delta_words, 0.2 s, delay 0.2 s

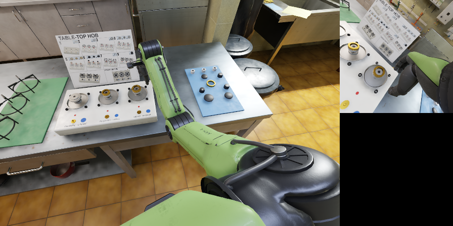R -125 480 557, 0 100 0, -41 0 91, 55, tips 15 12 124, 24 81 125, 6 82 125, -10 40 66. Base. Head -26 54. Camera 672, 0 81 58, 100 0 0

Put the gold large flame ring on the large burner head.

R left 2 down 1 away 2 tipaway 0 close 1i500500500r500500499 B514500472 E500500
